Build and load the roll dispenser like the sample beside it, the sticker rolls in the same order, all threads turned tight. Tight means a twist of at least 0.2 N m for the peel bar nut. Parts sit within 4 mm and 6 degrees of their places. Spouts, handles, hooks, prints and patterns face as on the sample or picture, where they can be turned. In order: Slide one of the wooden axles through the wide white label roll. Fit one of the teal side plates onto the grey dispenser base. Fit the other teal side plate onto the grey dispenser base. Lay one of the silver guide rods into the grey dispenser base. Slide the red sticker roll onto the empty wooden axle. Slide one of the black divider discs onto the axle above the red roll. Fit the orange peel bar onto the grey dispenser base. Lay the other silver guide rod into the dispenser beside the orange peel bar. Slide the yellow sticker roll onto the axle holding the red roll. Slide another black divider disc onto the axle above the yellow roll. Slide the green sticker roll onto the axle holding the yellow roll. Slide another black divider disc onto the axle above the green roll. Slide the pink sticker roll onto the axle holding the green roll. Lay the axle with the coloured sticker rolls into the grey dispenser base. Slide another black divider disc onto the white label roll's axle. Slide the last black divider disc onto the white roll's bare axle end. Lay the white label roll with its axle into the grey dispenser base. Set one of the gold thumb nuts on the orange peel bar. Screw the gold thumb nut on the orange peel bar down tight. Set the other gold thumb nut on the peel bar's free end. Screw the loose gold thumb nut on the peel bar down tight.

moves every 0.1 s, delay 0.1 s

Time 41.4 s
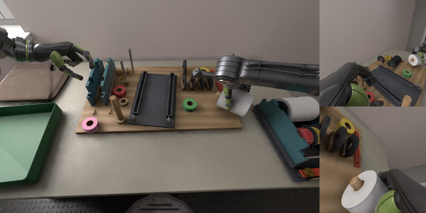C552 R571615347529594482554500584084t516499624i521598625m504598625r488598622l472594607e607551295 L432581349558580483448520417040t515481624i524425625m506426625r490460566l478461559e384584272 E500552

R500509500 L475499490506502508500
R500502500 L487499495503501505500
R500499499
hold
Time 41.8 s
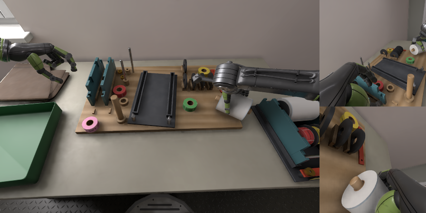C552 R572619348529594482554499584084t516499624i521598625m504598625r488598622l472594607e607552295 L423580346549586487444520420040t515481624i524425625m506426625r490460566l478461559e381581269 E500552

L501499499
hold
R500500499t498527500i500488502m499491500r500496500 L501499499500499500500t500496500i500505500m500505500
Rt499510501i500495501m500496500r500499500 L501501502499493501500t500495500
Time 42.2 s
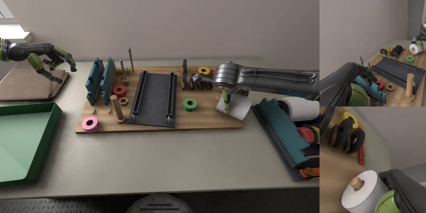C552 R572619348529594482554499584084t516499624i521598625m504598625r488598622l472594607e607552295 L423580346549586487444520420040t515481624i524425625m506426625r490460566l478461559e381581269 E500552

Rt500499500i500501500m500501500r500501500l500501500 L501503506497487503500
Rt501497500i500503500m500503500r500503500l500503499 L501503509496484503500t500494499i499503499m500502499
R500499499t501496500i500505500m500505500l500504498 L501503509496483503500t500499500i500501500m500501500
R500491499t501492499i500505499m500508500r500506500l500510494 L501504509497482503500t500496500i499503500m500502500
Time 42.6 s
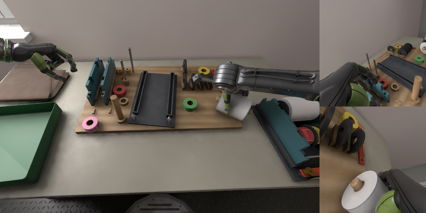C552 R572619348529594482554499584089t515495624i521600625m504599625r488600622l472595607e607552295 L423582349548587491457515411030t515476624i524431625m506431625r490460566l478461559e380581268 E500552

R501481499t500492498i500504499m500506500r500506500l500509495 L501504509497482504500t500501501i500499501m500499501
R501469499t500494498l500506497 L502503508496483504500t500501500i500499500
R502461499500499501500t500498500 L502503508496483503500m500499500
R505462499501493503500t499501500e511480488 L502503509497483503500
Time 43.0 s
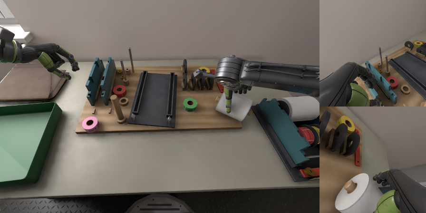C552 R572611348530594482554499584096t516487622i521606624m504606626r488607622l472605602e608549294 L423584353545590498481508402028t515474624i524431626m506431625r490460566l478461559e379580267 E500552

R508469497501487505500e518484480 L502503509496483504500
R510477497501484506500t500502501 L503503508496483504500
R511483498502483506500 L502504508496483503500
R511486498502483506500 L502504509496483503500
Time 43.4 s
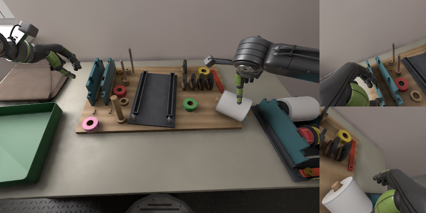C552 R575597348526596489536501593096t515488623i521606624m504606626r488607622l472605602e618543283 L423587358539592505510501400029t515475624i524431625m506431625r490460566l478461559e381579270 E500552

R510487498501483507500 L502504509496483504500
R510487498501483507500 L501504509496482504500
R510487497502484506500 L501503509497482503500
R510487497502484506500 L501503509496483503500
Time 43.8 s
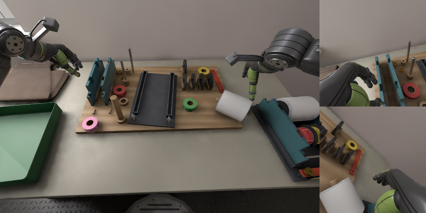C552 R579592347518598497511501599096t515488623i521606624m504606626r488607622l472605602e626544271 L423589363533594508536496407029t515475624i524431625m506431625r490460566l478461559e385579277 E500552

R510486498502483506500 L501504509496483504500
R510486498502483507500 L502504509496483504500
R510487498502483507500 L502504509496483504500
R510487498502483506500 L502503509496483504500
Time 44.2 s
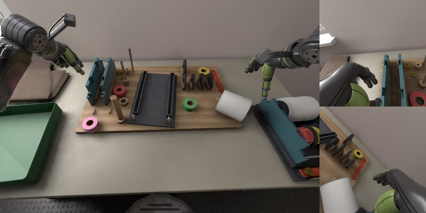C552 R582587347510599502489499599096t515488623i521606624m504606626r488607622l472605602e629545263 L423591367526596510556493417029t515475624i524431625m506431625r490460566l478461559e390579283 E500552

R510487498502483506500 L501504510496483503500
R510486498502483506500 L501504510496483503500
R510487499501484506500 L501504509496483504500
R506491499501490504500 L501504509497483504500
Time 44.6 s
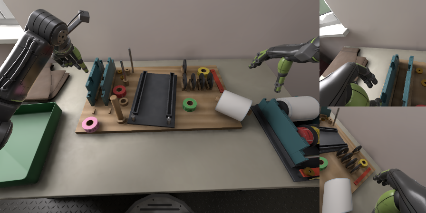C552 R586581347498600506462494592096t515488623i521606624m504606626r488607622l472605602e632547255 L424593372518598510578492438029t515475624i524431625m506431625r490460566l478461559e400578294 E500552

L501504510497483503500
L500504510496483503500e521489517
L500504509496483504500e523489517
L500504509496483504500e525490516
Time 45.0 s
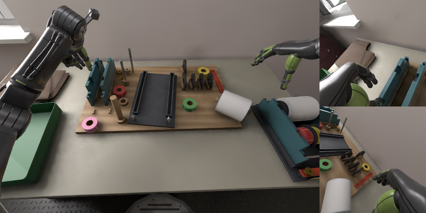C552 R587581347495600506456492590096t515488623i521606624m504606626r488607622l472605602e632547254 L424596376510599508592493460029t515475624i524431625m506431625r490460566l478461559e409575301 E500552

L501505509496483503500
L501503510497483503500
L501504510496483504500
L500504510496483504500
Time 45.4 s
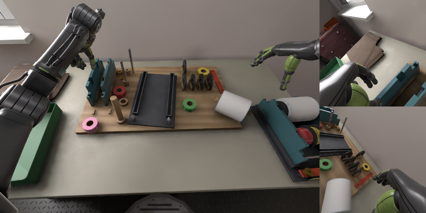C552 R587581347496600506457493590096t515488623i521606624m504606626r488607622l472605602e632547254 L424598381504600504599497485029t515475624i524431625m506431625r490460566l478461559e422570308 E500552

L500504509497484503500
L499502505498490502500
L499500501499496501500
hold
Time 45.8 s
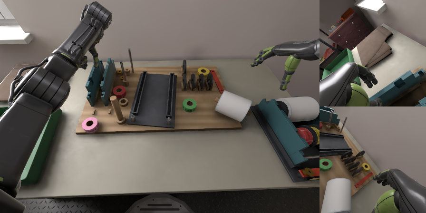C552 R587581347496600506457493590096t515488623i521606624m504606626r488607622l472605602e631547254 L424600384500600499600500504029t515475624i524431625m506431625r490460566l478461559e432564311 E500552

hold
hold
R500499499
hold
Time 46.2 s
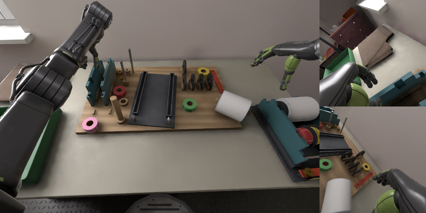C552 R587581347496600506457493590096t515488623i521606624m504606626r488607622l472605602e632547254 L424600384500600499600501505029t515475624i524431625m506431625r490460566l478461559e432564311 E500552

L498500498
hold
hold
L499499499
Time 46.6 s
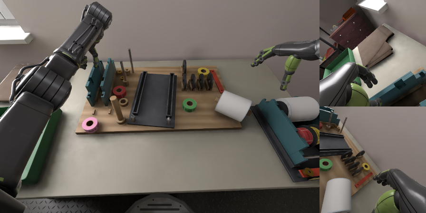C552 R587581346496600506457493590096t515488623i521606624m504606626r488607622l472605602e632547254 L424600384500600499600500505029t515475624i524431625m506431625r490460566l478461559e432564311 E500552

hold
L499503499
L499511500501500500500
L499518500
L500520500
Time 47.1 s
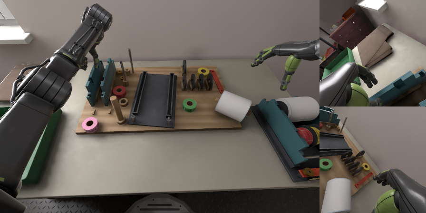C552 R587581347496600506457493590096t515488623i521606624m504606626r488607622l472605602e632547254 L424603384499600500600501505029t515475624i524431625m506431625r490460566l478461559e432566311 E500552

L500519499
L499515498
L499509498
L499504499
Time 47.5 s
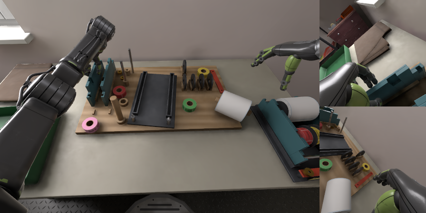C552 R587581346496600506457493590096t515488623i521606624m504606626r488607622l472605602e632547254 L424611384499600500600501505029t515475624i524431625m506431625r490460566l478461559e433569310 E500552

hold
hold
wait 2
Lt500496500i500504500m500505500
hold
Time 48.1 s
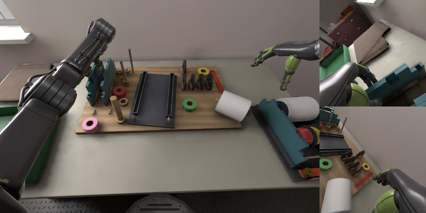C552 R587581346496600506457493590096t515488623i521606624m504606626r488607622l472605602e632547254 L424612384499600500600501505029t515475624i524431625m506431625r490460566l478461559e433569310 E500552

Lt500496500i500505500m500505500
Lt500496500i500505500m500505500
Li500505500m500505500
Lt500497500i500505500m500505500
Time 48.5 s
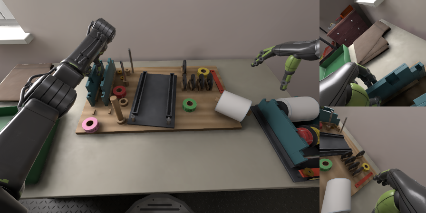C552 R587581346496600506457493590096t515488623i521606624m504606626r488607622l472605602e632547254 L424612384499600500600501505017t515470624i524437625m506438625r490460566l478461559e433569310 E500552

Lt500497500i500505500m500505500
Lt500496500i500505500m500505500
Lt500496500i500505500m500501500
Lt500501500i500502500m500501500
